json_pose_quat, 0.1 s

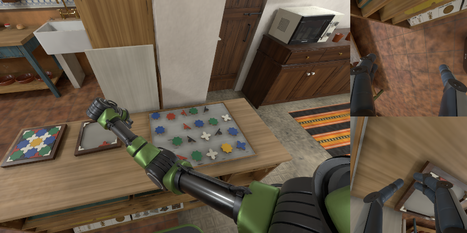R 634 150 867, 6 8 -100, -60 80 3, 20, tips 0 -19 145, 12 18 147, -12 18 147. L 166 492 650, 13 42 -90, -27 -86 -44, 126, tips 0 75 145, 12 -74 147, -12 -74 146. Base. Head -12 47. Camera 111 -14 1499, 66 -14 -73, -21 -98 0
{"right": {"position": [0.634, 0.150, 0.867], "rotation": [0.040, -0.316, 0.947, 0.028], "gripper": 0.020, "thumb": [0.000, -0.019, 0.145], "index": [0.012, 0.018, 0.147], "middle": [-0.012, 0.018, 0.147]}, "left": {"position": [0.166, 0.492, 0.650], "rotation": [0.223, -0.962, 0.150, -0.035], "gripper": 0.126, "thumb": [0.000, 0.075, 0.145], "index": [0.012, -0.074, 0.147], "middle": [-0.012, -0.074, 0.146]}, "base": [0.000, 0.000, 0.000], "head": [-0.210, 0.822]}

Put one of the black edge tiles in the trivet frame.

{"right": {"position": [0.645, 0.090, 0.874], "rotation": [0.154, -0.074, 0.982, 0.083], "thumb": [0.000, -0.019, 0.146]}, "left": {"index": [0.012, -0.074, 0.146]}}
